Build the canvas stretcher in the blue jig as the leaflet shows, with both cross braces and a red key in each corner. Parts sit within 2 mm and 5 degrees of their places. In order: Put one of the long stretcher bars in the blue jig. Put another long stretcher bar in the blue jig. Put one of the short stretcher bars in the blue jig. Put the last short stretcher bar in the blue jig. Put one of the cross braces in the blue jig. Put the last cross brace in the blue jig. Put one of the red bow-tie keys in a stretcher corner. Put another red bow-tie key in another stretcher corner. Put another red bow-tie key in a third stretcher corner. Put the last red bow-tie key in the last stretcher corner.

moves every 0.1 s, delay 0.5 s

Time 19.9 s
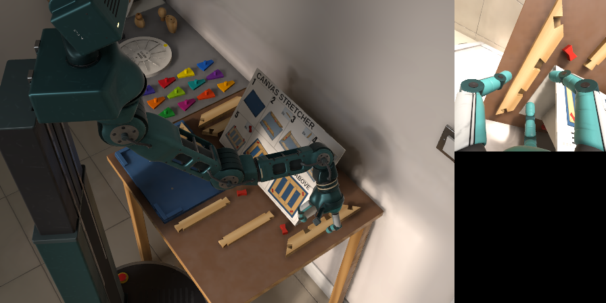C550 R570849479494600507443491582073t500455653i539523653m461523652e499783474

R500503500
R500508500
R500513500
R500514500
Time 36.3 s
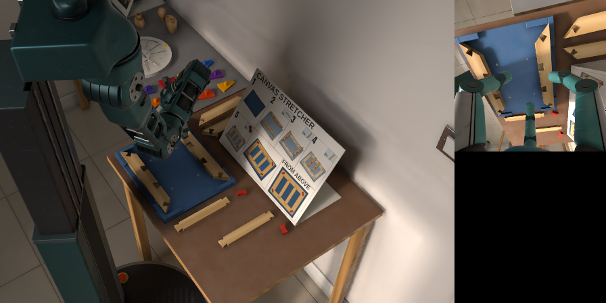C550 R463827555501600500599499486073t500455653i539522652m461522652e455773491

R528475539500519500500
R527475538501519500500
R527475538501519500500
R524478534500517499500
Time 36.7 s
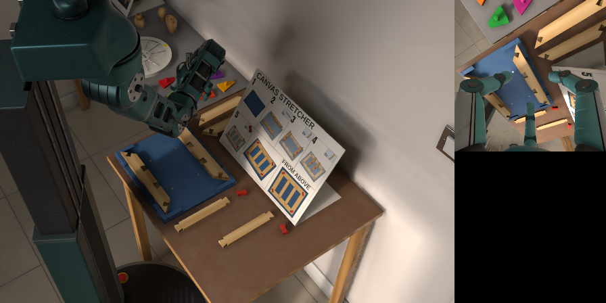C550 R474817570500600500590500457073t500455653i539522652m461522652e462765503

R519482527500513499500
R513488519501509499500
R507494509501505500500
hold
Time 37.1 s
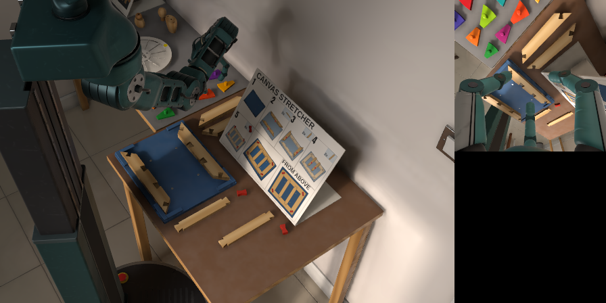C550 R486807587499600499575500434073t500455653i539522652m461522652e470752516

hold
hold
R499503500
R499507500e499507500
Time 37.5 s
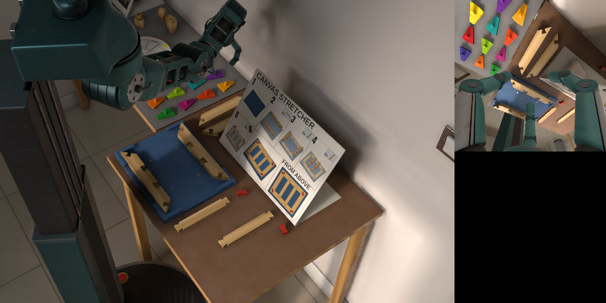C550 R494800598500600499561499420073t500455653i539522652m461522652e475738526

R500512500e500513500
R500517500e500519500
R501521500e500521500
R500526500e500522500
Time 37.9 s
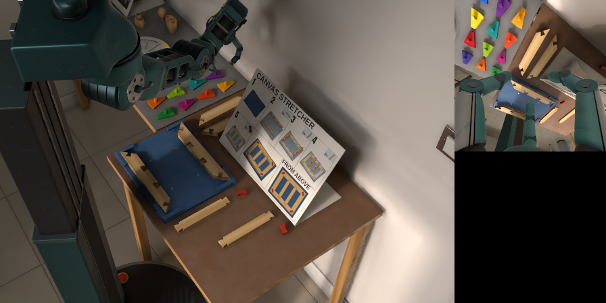C550 R494799599499600499559500419073t500455653i539522652m461522652e475737526

R500529500e500522500
R500526500e500522500
R500522500e500523500
R500523500e500523500
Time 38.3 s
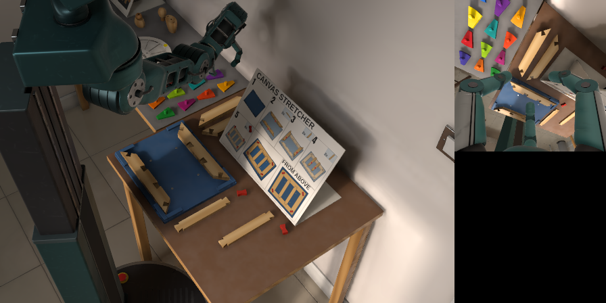C550 R494804599500600499559500420073t500455653i539522652m461522652e475741526

R500524500e500523500
R500523500e500523500
R500521500e500524499
R500522499e500524499
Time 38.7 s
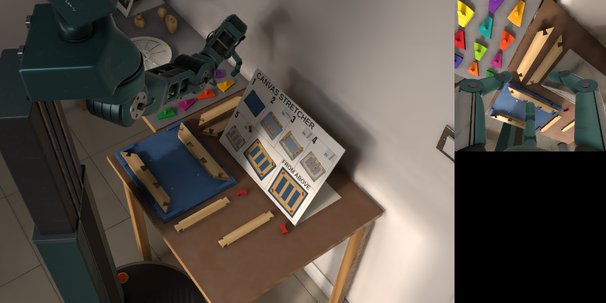C550 R494815599500600499559500420073t500455653i539522652m461522652e475750526

R500523499e500522500
R500521500e500521500
R500521500e500522500
R500521500e500522500
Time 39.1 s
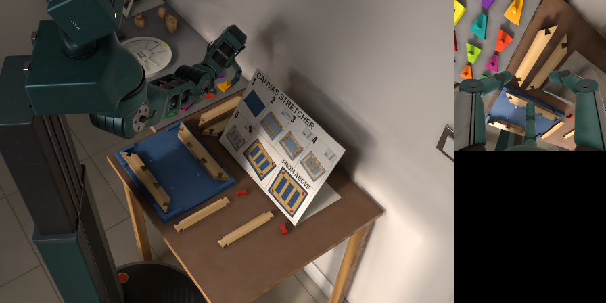C550 R494825599500600499559500420073t500455653i539522652m461522652e475760526

R500522500e500522500
R500522500e500522500
R500522500e500523500
R500522500e500523500
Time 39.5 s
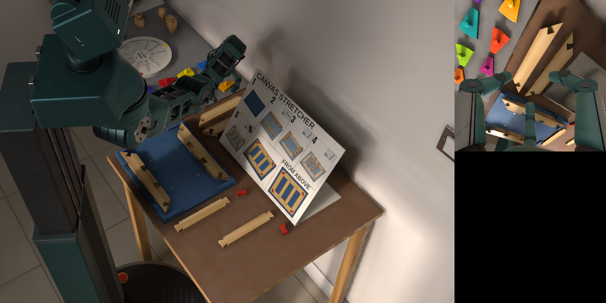C550 R494834599500600499559500420073t500455653i539522652m461522652e475769526

R500523500e500523500
R500521500e500523500
R500516500e500524499
R500510500e500518499
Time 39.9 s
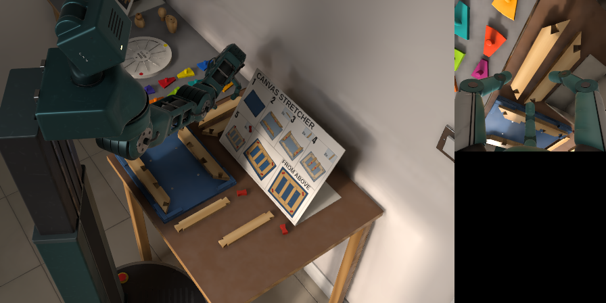C550 R494843599500600499559500420073t500455653i539522652m461522652e475778526

R500505500
hold
hold
hold
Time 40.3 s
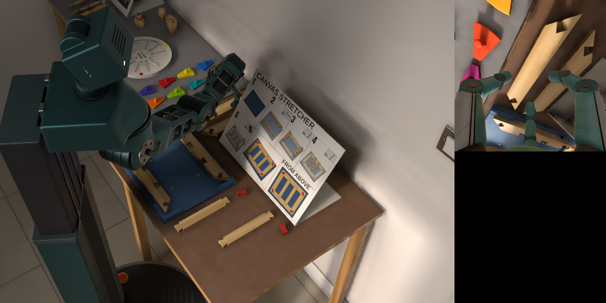C550 R494852599500600499559500420073t500455653i539522652m461522652e475787526

R500503499
R500506498501500499500
R500511498
R500514500
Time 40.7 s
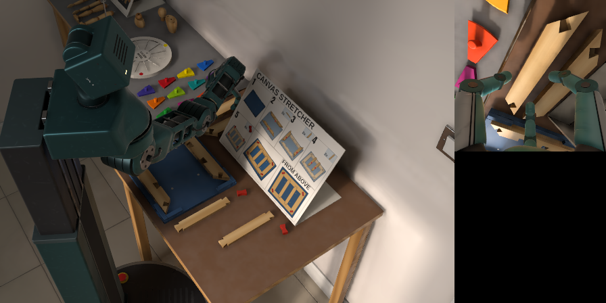C550 R494854599500600499559500420073t500455653i539522652m461522652e475792526

R500514500
R501511500
R501507500
R500505500
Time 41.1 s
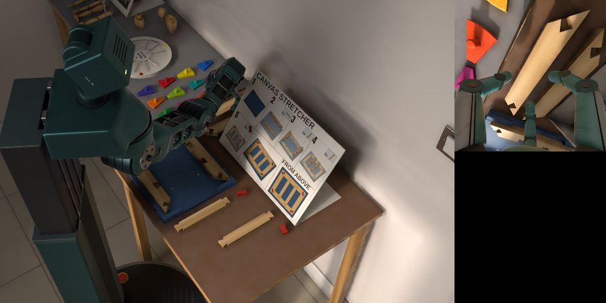C550 R494855598500600500559500420073t500455653i539522652m461522652e475793526

Rm500500501
Ri501501501
hold
hold
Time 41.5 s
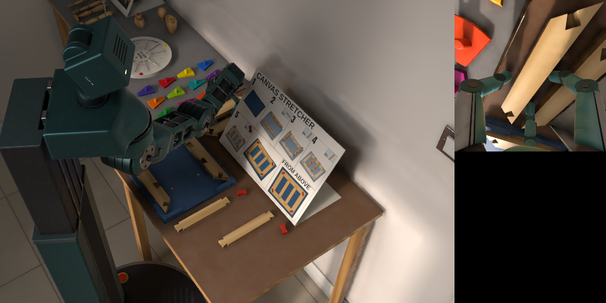C550 R494860598500600500559500420073t500455653i539522652m461523652e475792526

R500503500m500500501
R501501500t500503500i498499500m502499501
R501500500t500505500i496498500m504498500
Rt500505500
R500501499500500500500t500505500i496497500m505497500
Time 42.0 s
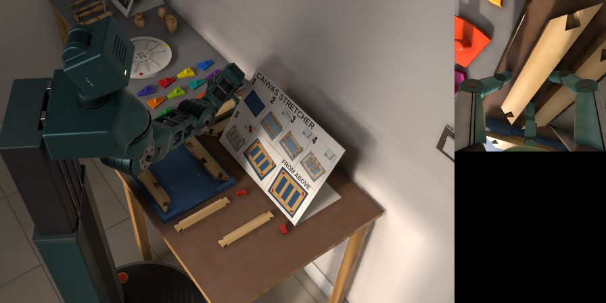C550 R494860598501600500559500419073t500455653i539522652m461523652e475791526

Rt500505500i496497500m504498500
Rt500505500i496497500m504498500
Rt500505500i495497500m504498500
Rt500501500i495497500m504498500
Ri500500499m504498500
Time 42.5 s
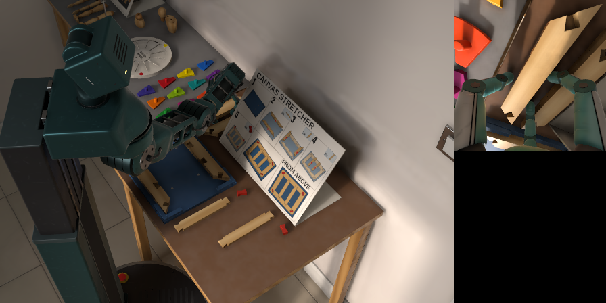C550 R495860599500600500559500420067t500459653i536521653m463521652e475792526

Ri501500500m504497500
Rm504497500
Rm505497500
hold
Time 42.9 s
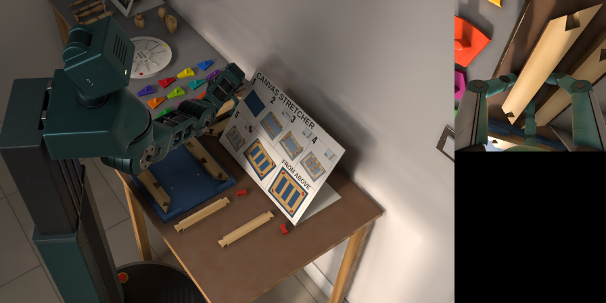C550 R494860598500600500559500419058t500464653i532519653m467519652e475792526

Rm505497500
Rm502499500
Rt500505499i495497499m505497499
Rt500509498i491495498m509495497
Rt500511497i488493496m513493495
Ri491495497
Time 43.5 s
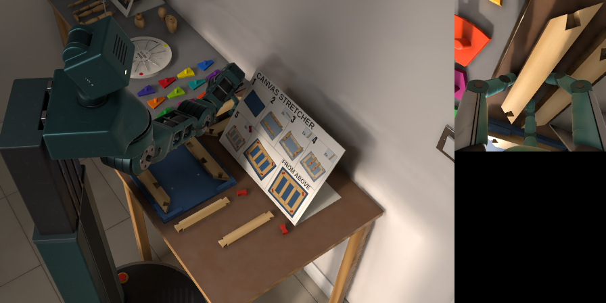C550 R494860598500600500559500420056t500463653i532519653m470517653e475791526

Rm508495497
Ri496497499m505496498
Ri497497499m504496499
Ri497497499m504496499
R500500500i497496499m504495499
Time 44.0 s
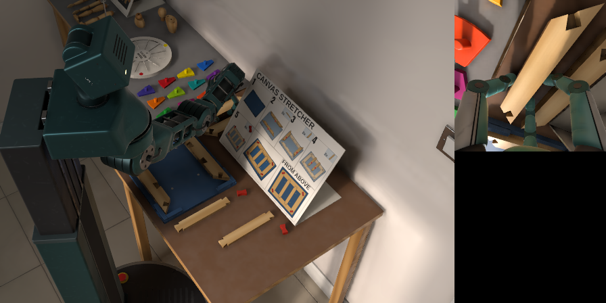C550 R494860598500600500559500420048t500463653i527516651m475515651e475792526

R500496500i497496499m504495498e501493501
R500489500i497495499m504494498e501486501
R500480501500500500500i497495499m504494498e501479501
R499474500i498495499m503494498e500479500
R500470500i498494498m503493498e500479499
